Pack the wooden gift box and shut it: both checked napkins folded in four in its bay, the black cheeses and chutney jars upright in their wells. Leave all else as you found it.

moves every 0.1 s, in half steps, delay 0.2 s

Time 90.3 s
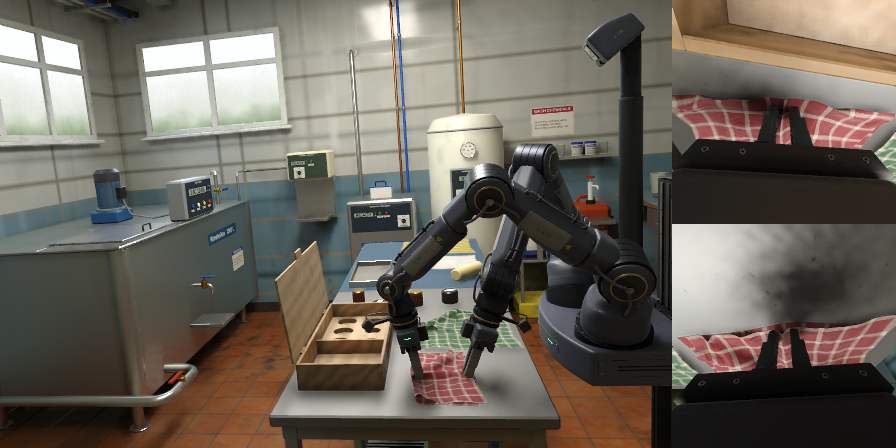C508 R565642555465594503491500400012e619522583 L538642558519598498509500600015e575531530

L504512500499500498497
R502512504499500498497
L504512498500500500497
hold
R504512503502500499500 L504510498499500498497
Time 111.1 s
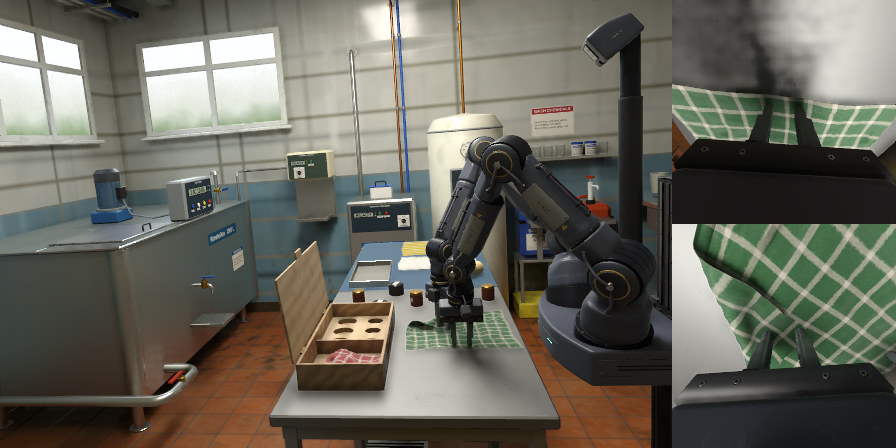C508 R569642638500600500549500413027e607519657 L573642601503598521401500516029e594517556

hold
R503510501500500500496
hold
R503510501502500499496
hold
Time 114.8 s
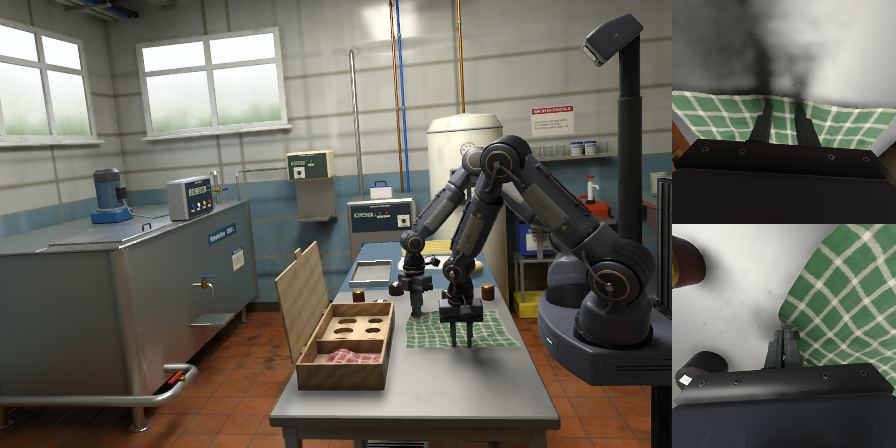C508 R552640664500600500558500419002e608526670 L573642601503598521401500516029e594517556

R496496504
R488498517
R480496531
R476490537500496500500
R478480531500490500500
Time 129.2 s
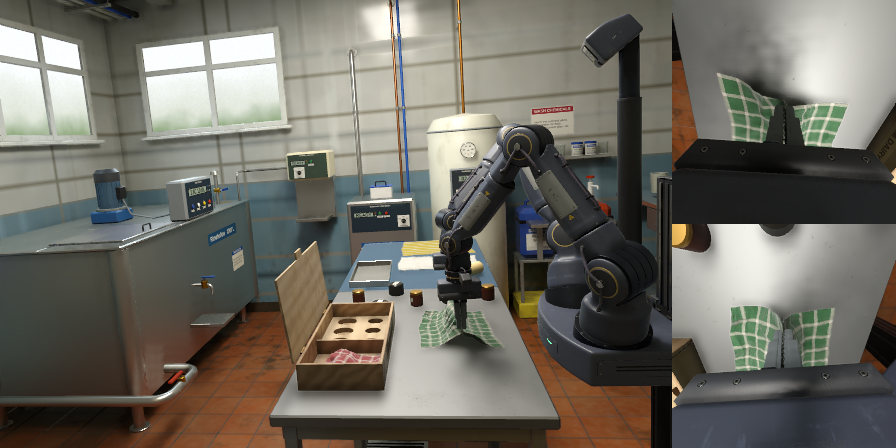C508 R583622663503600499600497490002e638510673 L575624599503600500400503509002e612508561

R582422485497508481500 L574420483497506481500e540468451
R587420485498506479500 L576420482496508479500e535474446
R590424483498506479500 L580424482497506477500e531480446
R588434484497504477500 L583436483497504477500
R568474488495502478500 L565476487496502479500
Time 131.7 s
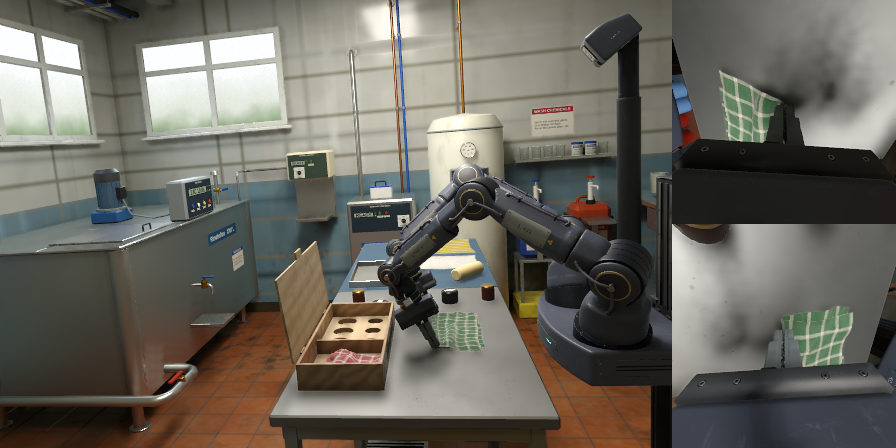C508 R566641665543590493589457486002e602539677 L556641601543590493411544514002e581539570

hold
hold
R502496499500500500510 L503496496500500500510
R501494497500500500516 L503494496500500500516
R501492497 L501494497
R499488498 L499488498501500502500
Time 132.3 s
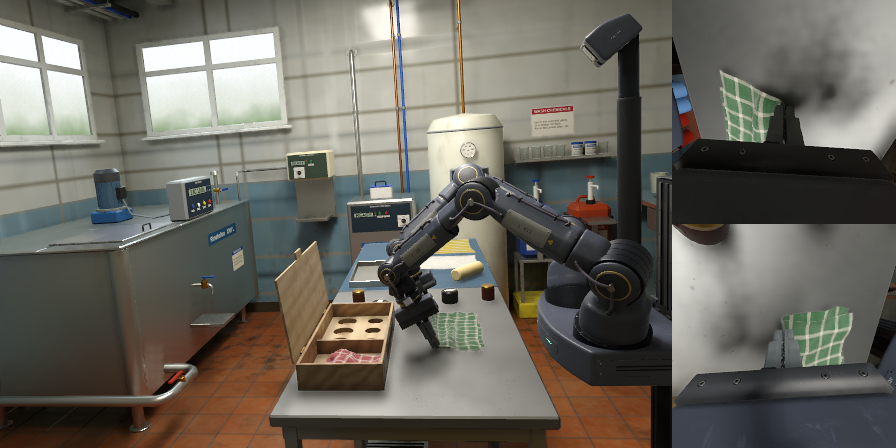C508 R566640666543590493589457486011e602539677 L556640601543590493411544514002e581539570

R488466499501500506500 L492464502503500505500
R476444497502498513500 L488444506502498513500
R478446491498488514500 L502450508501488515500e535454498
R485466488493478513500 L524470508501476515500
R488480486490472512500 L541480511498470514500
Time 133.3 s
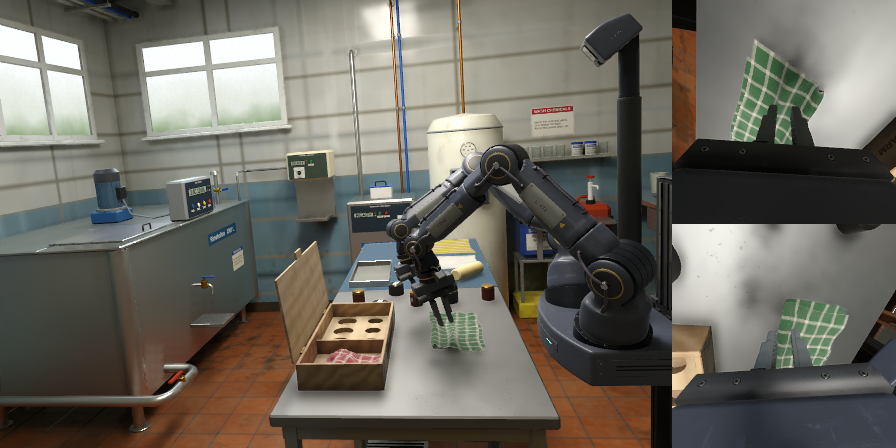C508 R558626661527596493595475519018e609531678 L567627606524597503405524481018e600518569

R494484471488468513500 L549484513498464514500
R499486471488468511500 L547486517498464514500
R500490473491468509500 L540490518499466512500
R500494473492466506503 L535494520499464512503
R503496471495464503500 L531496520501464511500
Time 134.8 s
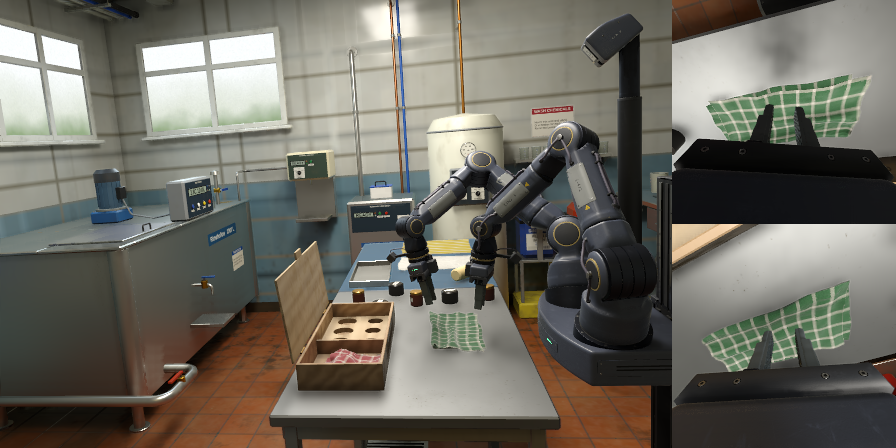C508 R561624640521598495538497593029e609530677 L592624624487599506462501407027e646514584

Le481490489
L501500497e461484481
R500500496500500500500 L502500499500500500503e464488482
R506500486500488500500 L511500508501488502500e497500499
R510500475498474501500 L517498516501474506500e533514517
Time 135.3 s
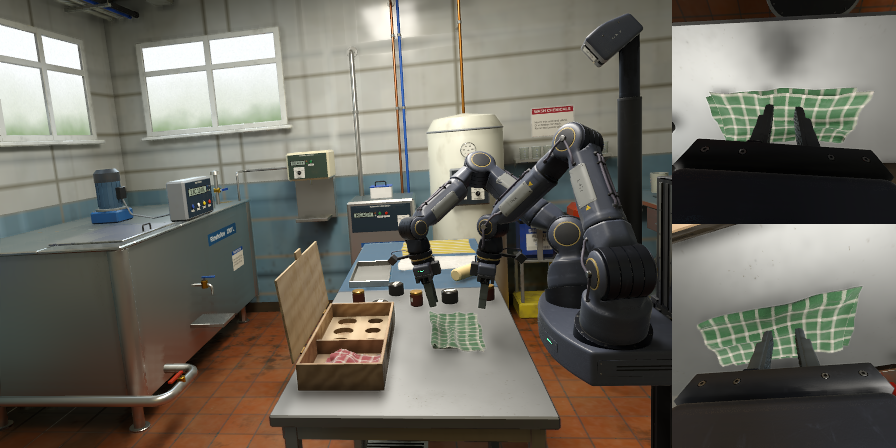C508 R562624637520598496528499596029e609530677 L594624626484599505472500404027e644513582

R508500480498478501500 L515500512501478506500
R504500491
hold
R501498497
hold
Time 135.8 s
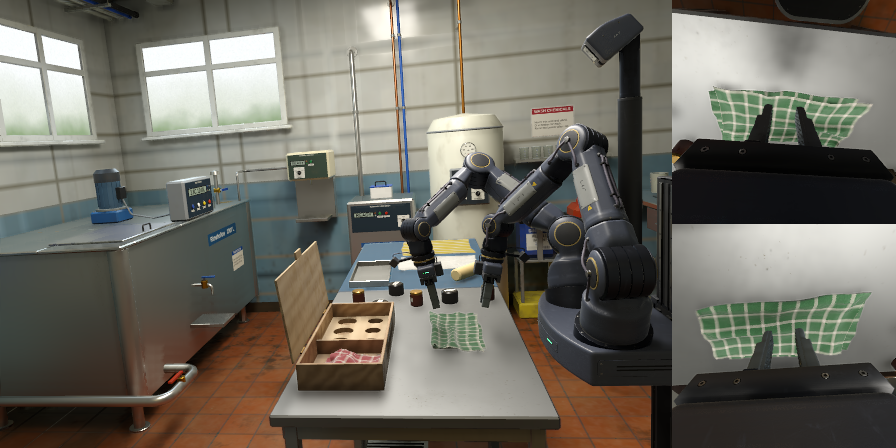C508 R563624634520598497516500599029e608531676 L596624629481598503484500401030e649515585

L504498498
hold
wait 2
R502528495 L488530495503500514500
R502556490 L477562494504500529500
R502562490 L474568493505500531500
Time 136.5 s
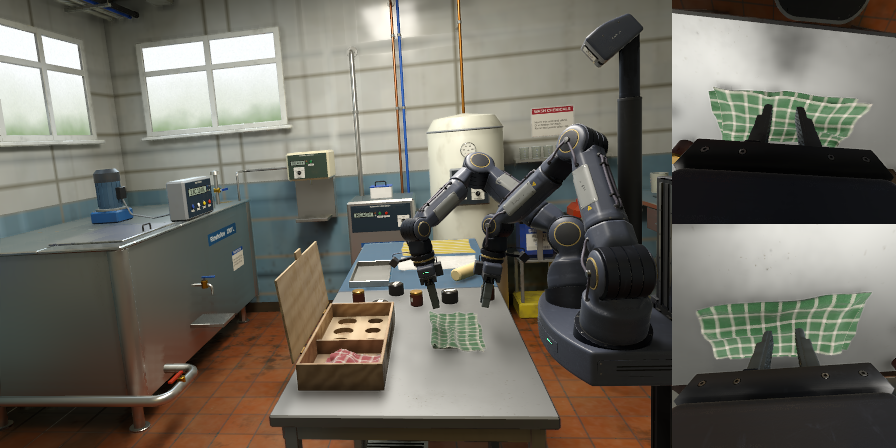C508 R563625634520598497516500599029e607532676 L596625629480598504484500401030e650516586

R500556491 L477558494505500527500
R501542493 L484540495504500516500
R501530497 L495528498
R501526497 L499522498501500502500
R501524497 L499520498
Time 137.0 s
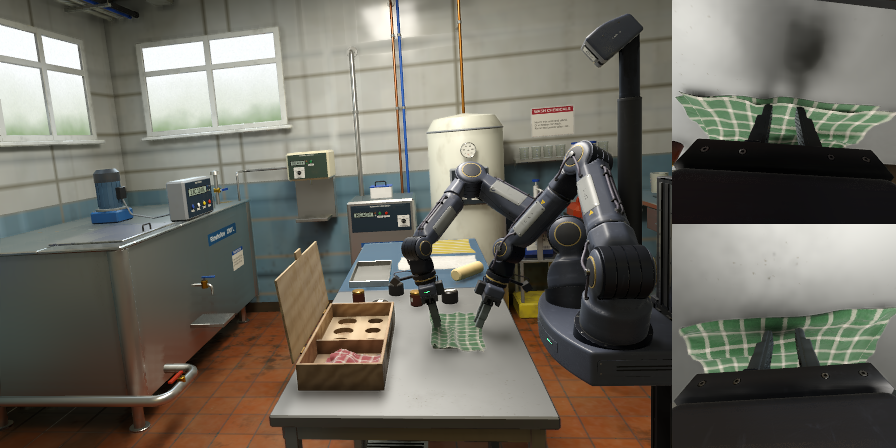C508 R563639632520598497516500599029e601539676 L590640628459591506484500401030e657527596

R501514497 L501514497
R502510499
hold
hold
R502510499500500500496 L501514497499500498496
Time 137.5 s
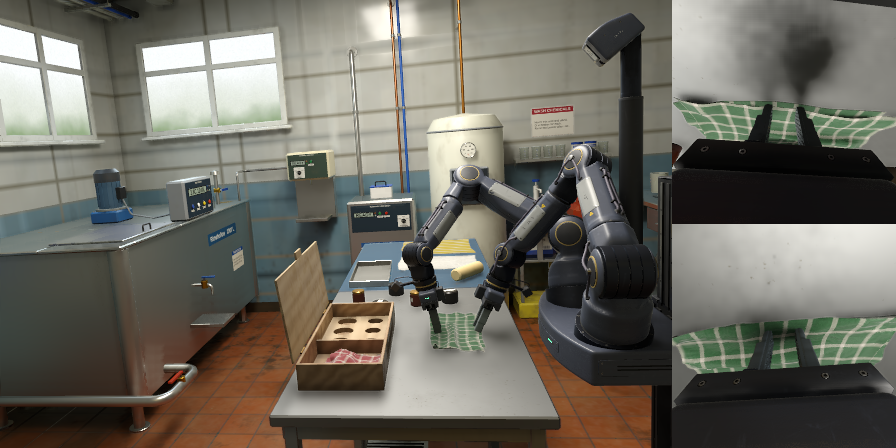C508 R563642632519598497516500599029e600540676 L590642628458591507484500401030e657529597

hold
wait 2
R503510501499500498496 L500514496499500498496
hold
R503510501500500500496 L500514496499500498496
hold
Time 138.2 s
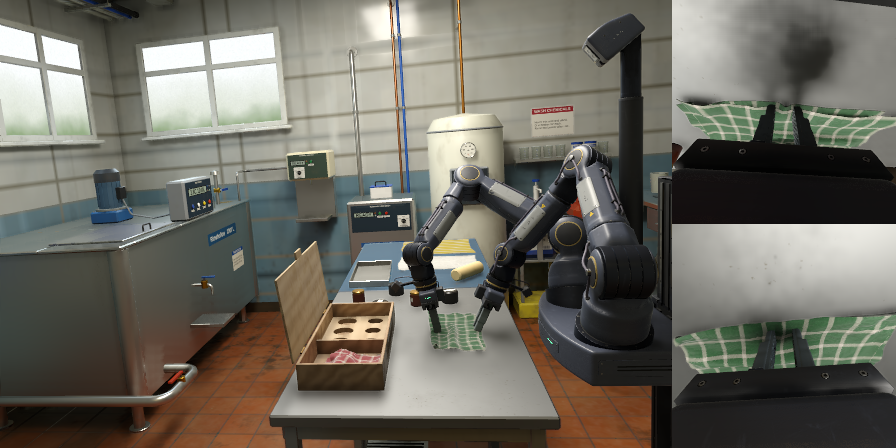C508 R562642632519598496516500599021e600540676 L590642628458591507484500401022e657528597

R503510501501500497496 L500514496499500498496
hold
R503510501500500500496 L500514496497500499496
R504510500500500500500
R504510500500500500497 L500514496499500498497
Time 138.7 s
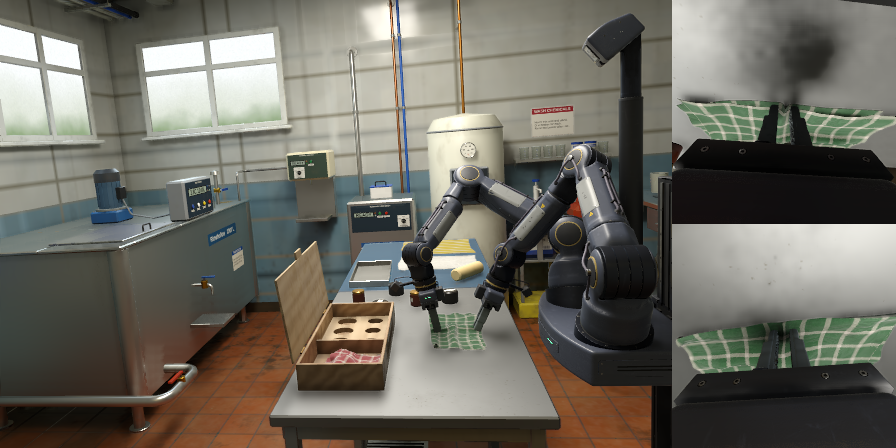C508 R562642632520598497516500599011e600540676 L590642628458591507484501401011e657529597

hold
R503510501501500497497 L502514495499500498497
hold
hold
R503510501500500500500
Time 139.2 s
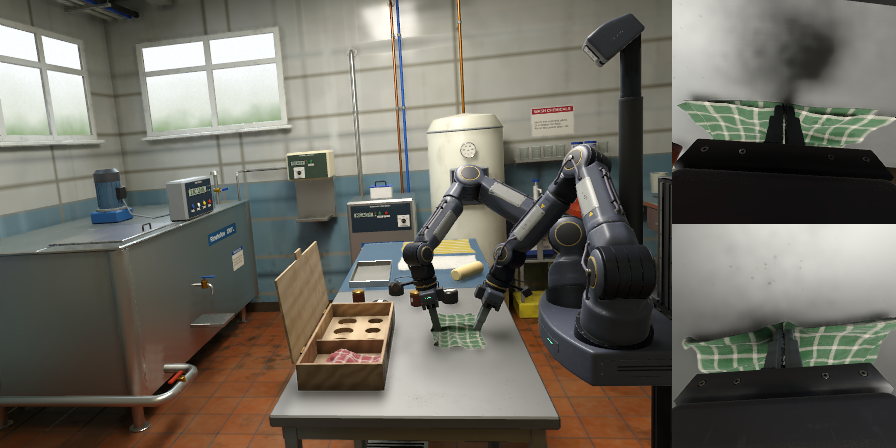C508 R562642632519598497516500599002e600540676 L590642628458591507484501401002e656528597

hold
R503510501500500500506 L500514496499500498506
hold
hold
hold
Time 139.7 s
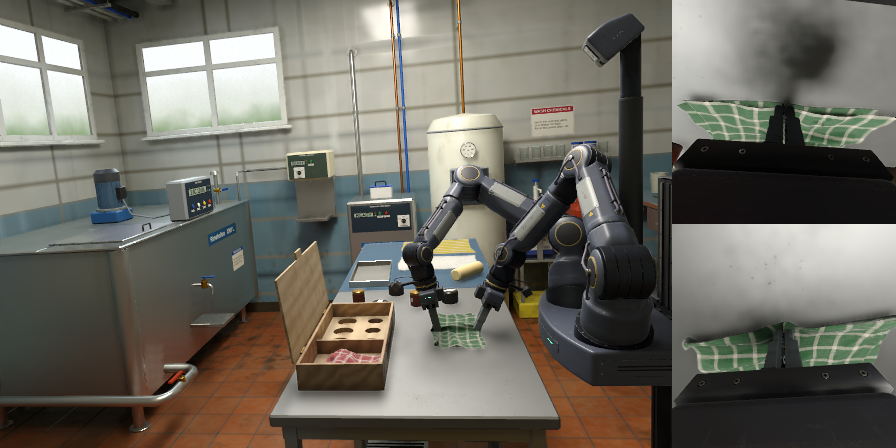C508 R562642632519598497515500599002e600540676 L590642628458591508484501401002e656528597

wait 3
R503482501 L500488496495500482500
R501456502501502497500 L500462496493502468500
R496436502500508500500e523472506 L494440496493506468500
R497428504500516500500 L491428491494514476500
R496420511500526500500 L487418488497524486500
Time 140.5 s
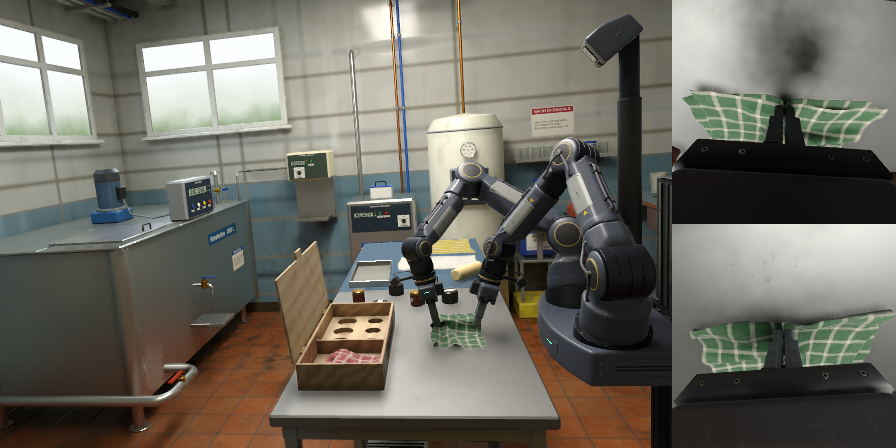C508 R562632633519598496520500598002e603536676 L589633627477597504480499402003e644520591

R490410512500532500500 L478410484500532496500
R482406505500534500500 L469406473500534500500
R476412492500532500500 L460412462498532501500
R476432479499532503500 L458434456499534503500
R473450469498536505500 L457452450498536505500
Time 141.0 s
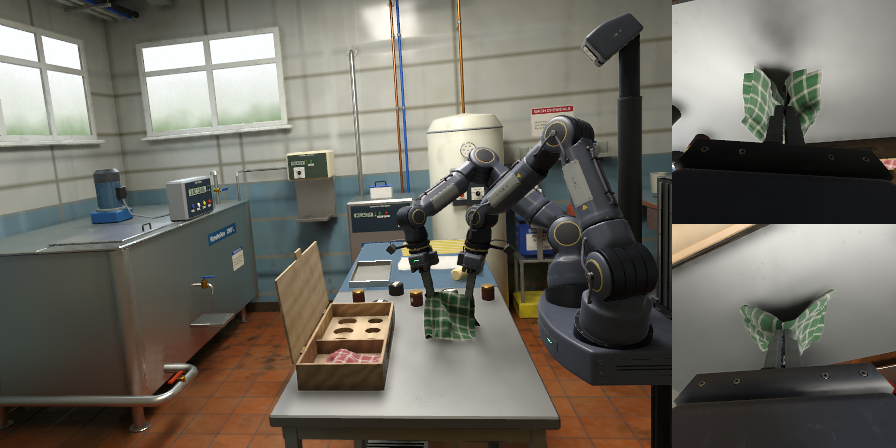C508 R558612634517598491544501590002e612526675 L582612622482598509456500410003e635506572

R470458459499536507500 L451460439497536508500
R466456450499536507500 L441456429498536510500
R463454445499536507500 L437454420500536509500e473482424
R462456443497538508500 L436454418499536507500
R463456445498536510500 L439456423497536508500
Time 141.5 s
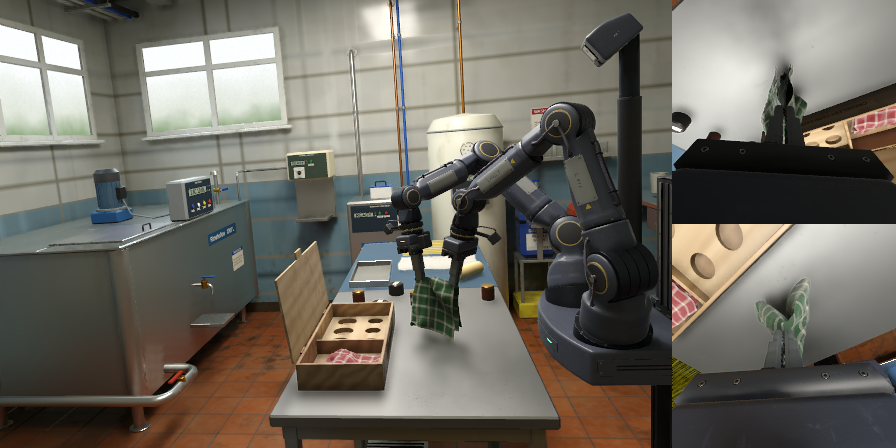C508 R548598622507599485573505568002e611522669 L566598603480597515427495432003e628500552

R461456446500536509500 L437454424497538508500
R455460447499536507500 L432456424497538508500
R450468449497536508500 L428464429498536510500
R444474452496536513500 L416472437497534513500
R439480455495532516500 L409480445494532514500
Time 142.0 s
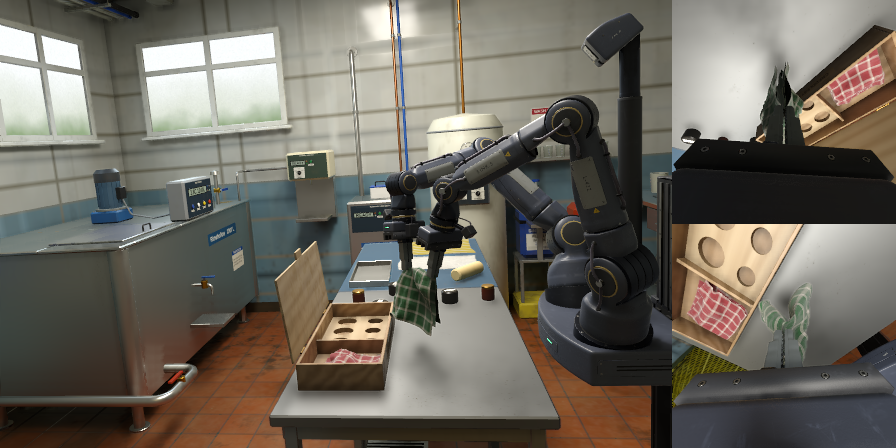C508 R537588609495599484589511543002e607520659 L549588585478596520410489457003e621498534

R432486458495530516500 L403490450493530517500
R427494463495528516500 L398498458494528519500
R427498463494528519500 L398502462496528518500
R424500465494528519500 L396502463496530518500e439532504
R425502466494528519500 L399500464494528519500e438534502
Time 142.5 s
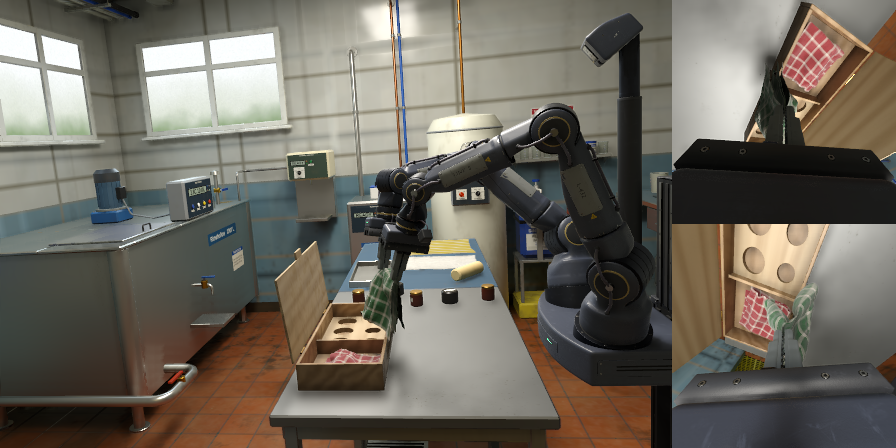C508 R519585598476596483595526516002e600522649 L523586573471593522405474484003e608503531

R425502466494528519500 L399500464494528519500e436540497
R435500473494528519500 L409500467494528519500e439538491
R442502478494528519500 L419504474494528519500
R444512483497520515500 L428512483497520515500
R443528489498508510500 L432526490499508512500
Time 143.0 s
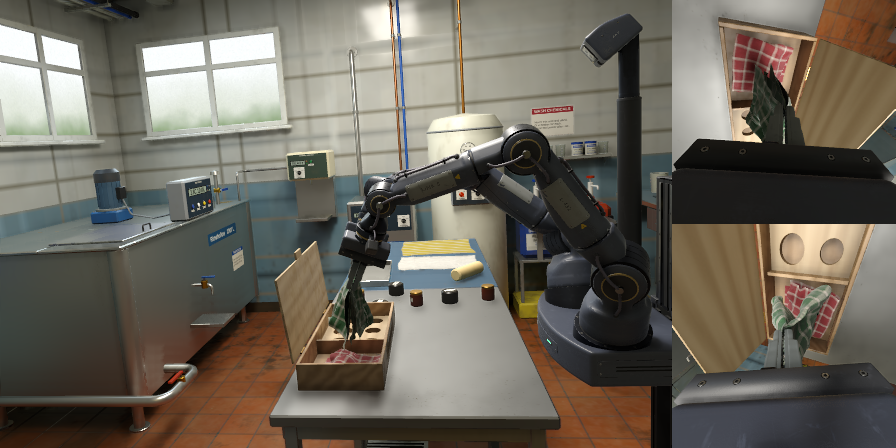C508 R500586590457589486590542490002e593528637 L497587563463589525409459511003e593513530

R442544496500502509500 L436544497500502509500
R449550506502500508500 L446552505502500508500
R472534507 L471534506
R493510504 L492510502499500503500
hold
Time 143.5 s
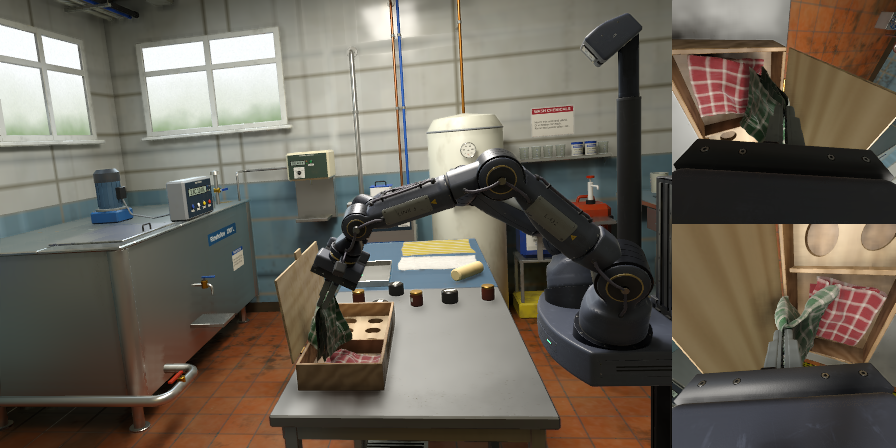C508 R486597589451586488587547487002e585538631 L482597562457586527413453514003e581524531

hold
hold
hold
L504496503
R504498503
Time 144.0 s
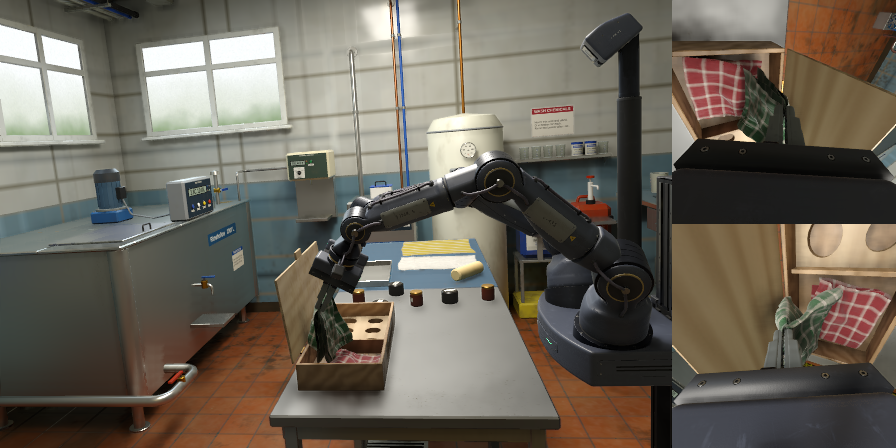C508 R486596589451586488587548487002e585538631 L482597562457586527413452514003e581524531

hold
hold
hold
hold
hold
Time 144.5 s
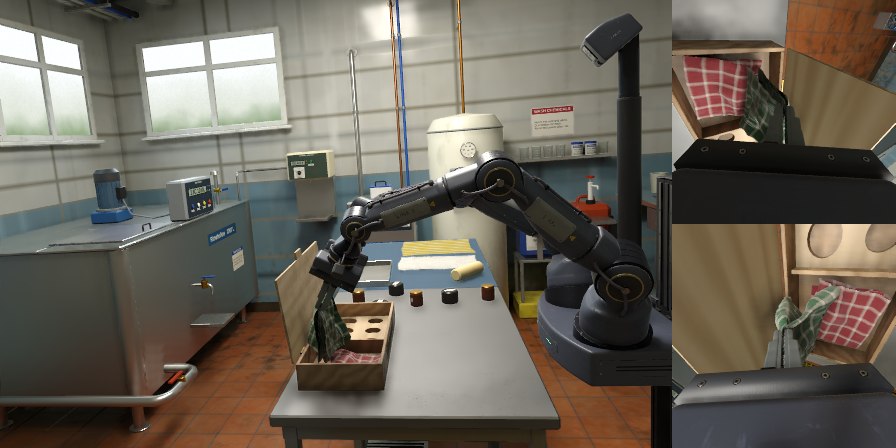C508 R486596589451586488587548487002e586538631 L482596563457586527413452514003e581524531

hold
hold
hold
hold
hold
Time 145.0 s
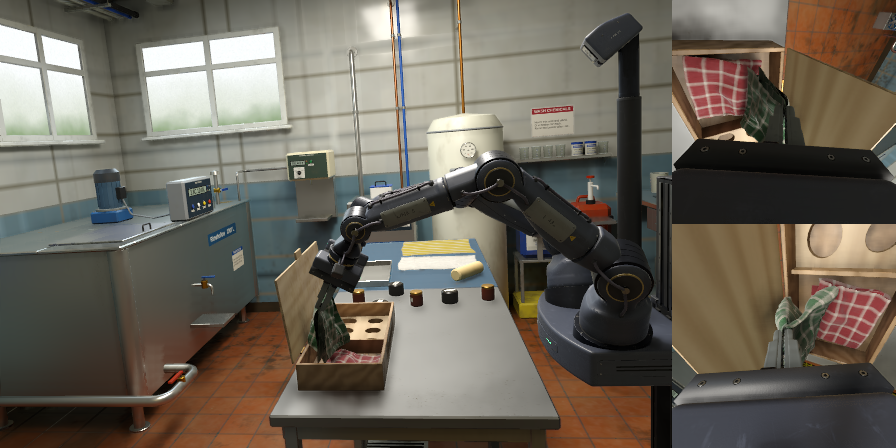C508 R486596589451586488587548487002e586538631 L482596563457586527413452514003e581524531

hold
hold
hold
R535502494496504493500 L529500494496504493500
R564504485493510486500 L556504487494510483500
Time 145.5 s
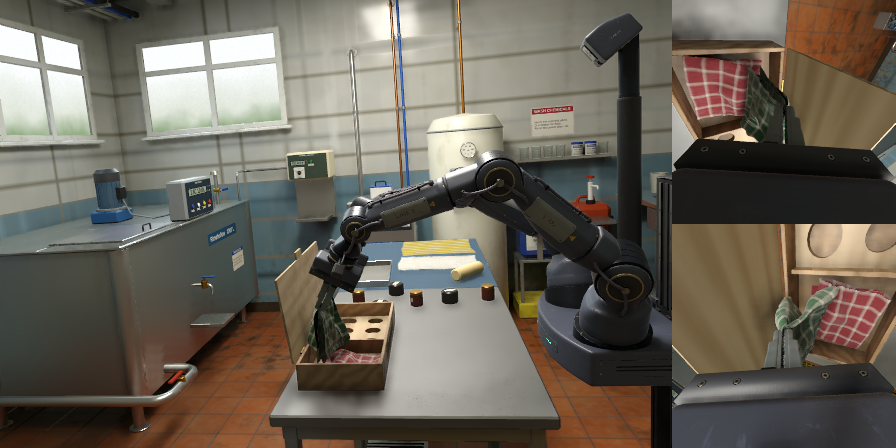C508 R486596589451586488587548487002e586538631 L482596563457586527413452514003e581524531

R580504484491514478500 L568504488491514478500
R576506486491514473500e509488513 L563506491491514473500
R572508488490514471500 L561510492490514471500
R573508490490512471500 L563508491490512471500
R574504487493510472500 L563504491493512472500
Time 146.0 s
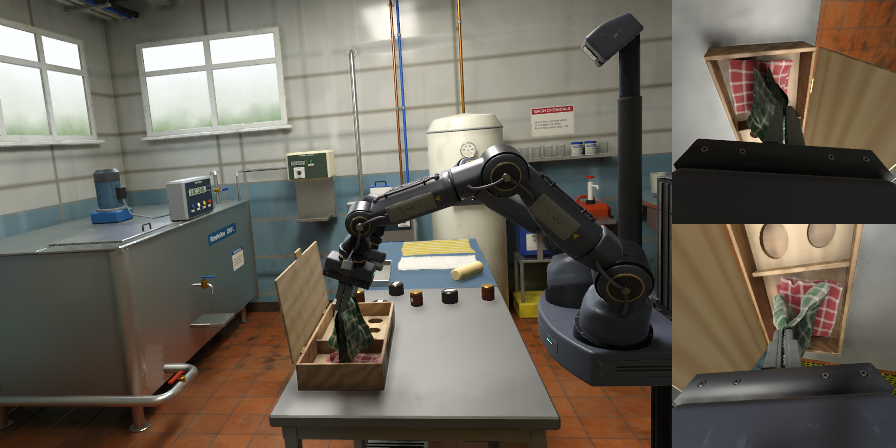C508 R504598586467593486592528473002e590532635 L497598560478595524408472527003e584521529

R571502489494510471500 L559502493494510471500
R566502489494510471500 L556502492494510471500
R560502490494508474500 L553502493494510474500
R539500494496506484500 L534500496496506484500
L515498499
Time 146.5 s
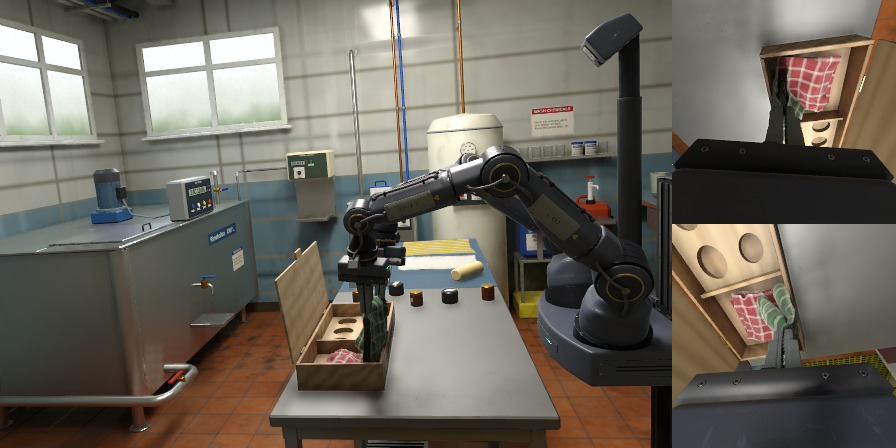C508 R522599582490598482593503464002e592529637 L512599557505598519407497537003e583521529

hold
hold
hold
hold
hold
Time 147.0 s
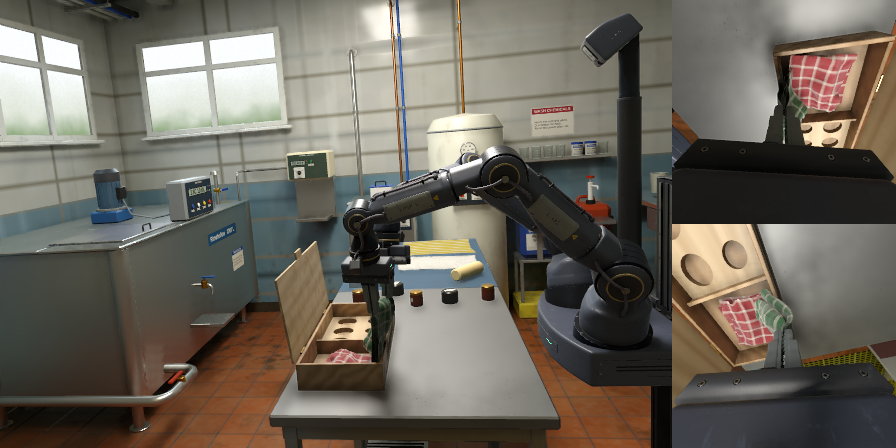C508 R523599582492598482593500463002e592529637 L513599557508598518407500537003e583521529

hold
hold
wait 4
R501502502 L501502502
R497524504500498500500 L498522501500498500500e490512512
R487544505500494500500 L492542502500494500500
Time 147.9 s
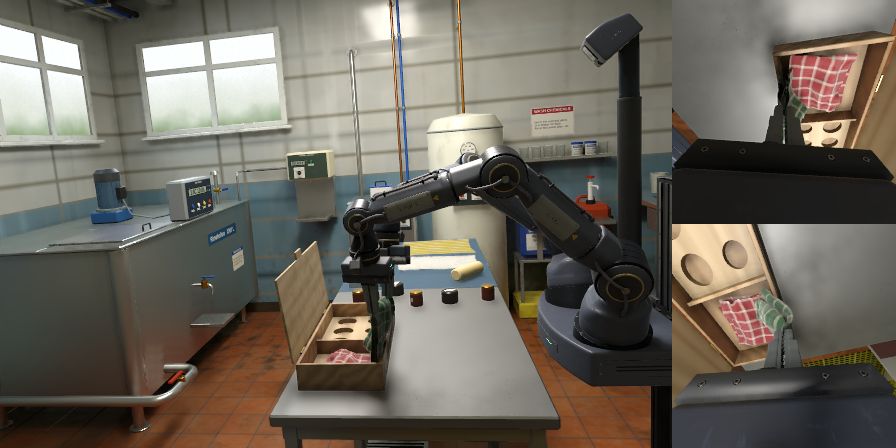C508 R523600582492598482593500463002e592529637 L513600557507598518407500537003e583522529

R462540510501484502500 L476540506500486504500
R441522512501478506500 L459524507501478506500
R430516513503478510500 L450518507503476510500
R429522514504480512500 L445524507504480512500
R429532514502486513500 L442532509502486513500
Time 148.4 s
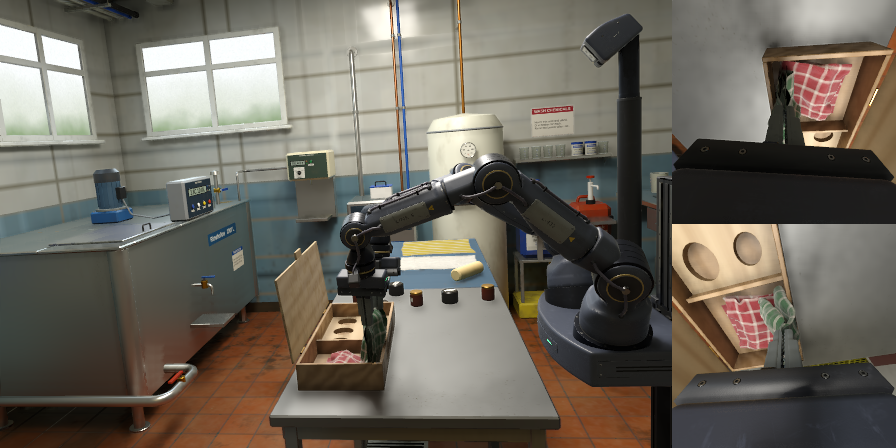C508 R514608584492598481597503474002e585540634 L506608558503598520403497526003e578527532

R432542512503492514500 L441540512502492513500
R437548512503496519500 L443546511504496516500
R440552510504496521500 L444552508504496521500
R446554512506498524500 L446554509504498525500
R449558510506498529500 L451558509506498529500
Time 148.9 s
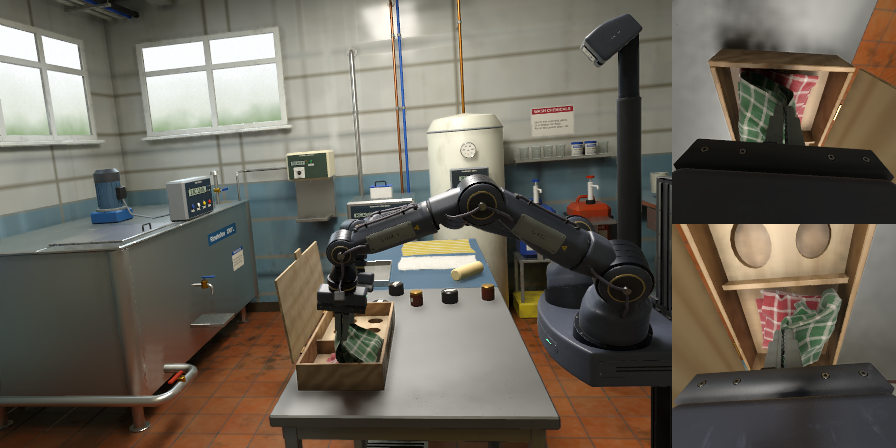C508 R495618587482597483597516484002e578556626 L490619560489597522402485516003e571539535

R459550507504500525500 L462550508506498524500
R470538506503498519500 L472538507503498519500
R476530506502498513500 L478530505502498513500
R480526505502498508500 L484526504502498508500
R490516503 L490514503502498504500
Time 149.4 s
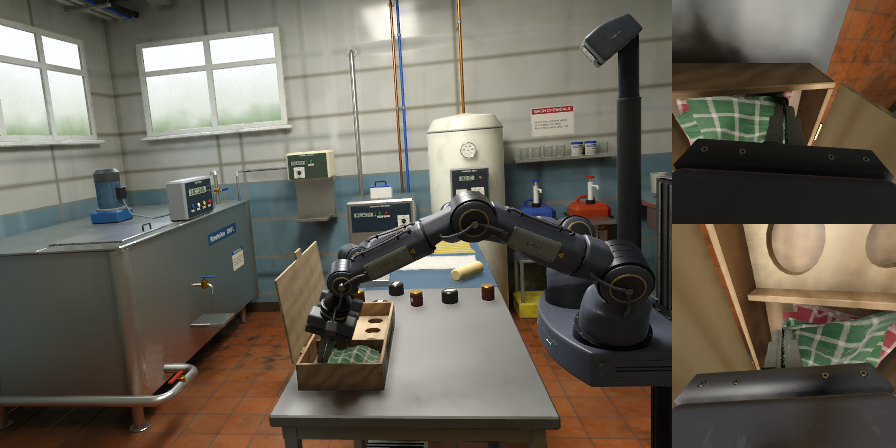C508 R483632589463592486593535487002e576564625 L479632562469592525407466513003e567546534

hold
hold
hold
hold
hold
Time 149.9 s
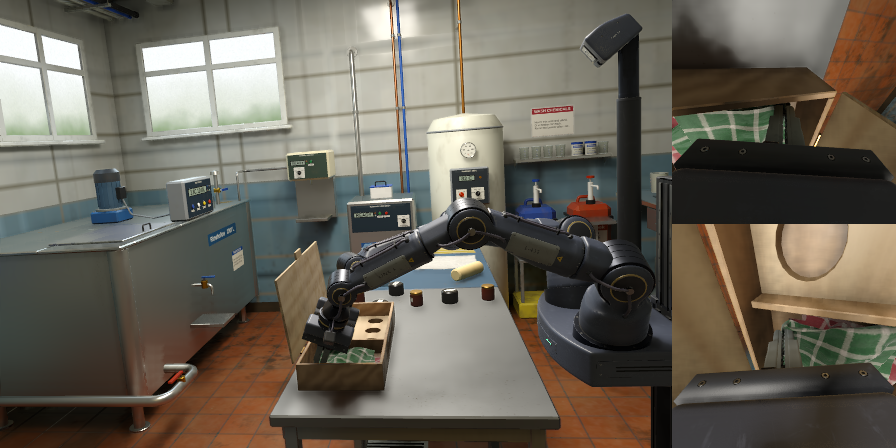C508 R480635589461591486592537488002e576566624 L477635563467591525408463512003e566547534

R504496503500500500510 L504496500500500500510
R505494502500500500516 L504494500500500500515
R504492500 L504494500
R504494500 L504494500
R504496500
hold
L504498503
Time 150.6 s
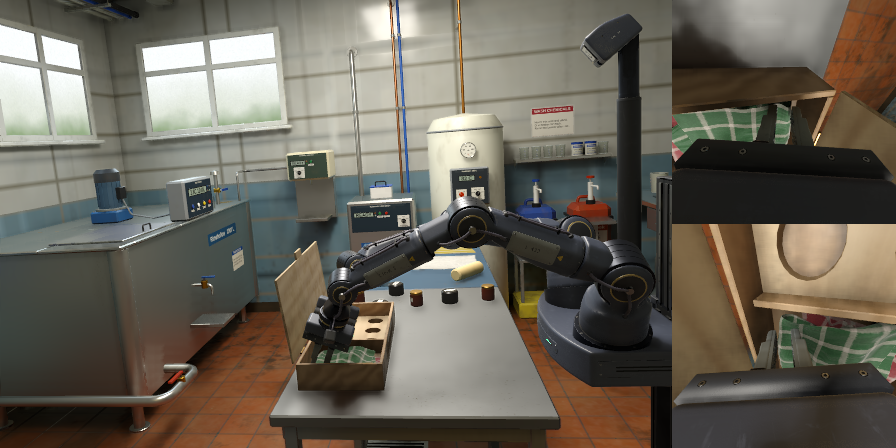C508 R481634589462591486592537488018e576566624 L477634562467591525408463512018e567547534

hold
L503498501
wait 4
R505496502
hold
hold
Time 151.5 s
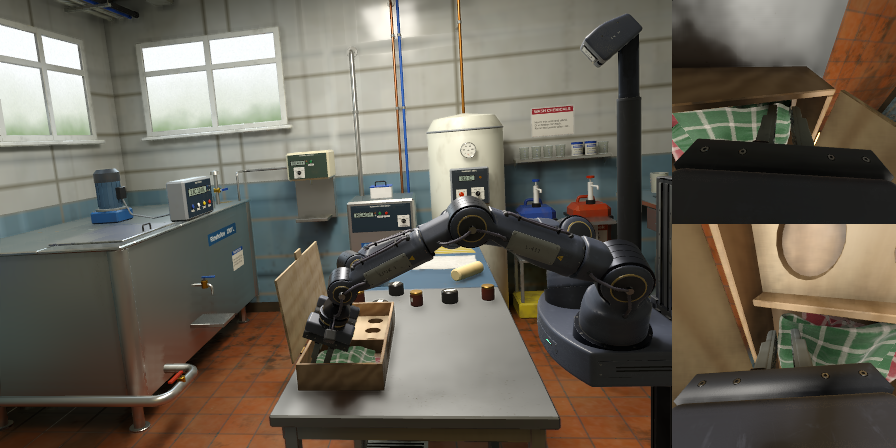C508 R481634589461591486592537488018e576565624 L477634563467591525408463512018e567547534

hold
R515468499499500498500 L513468498
R529438496498502496500 L525438496498502496500
R547420496497502490500 L541422493497502490500
R559424497495502482500 L552426492496502484500
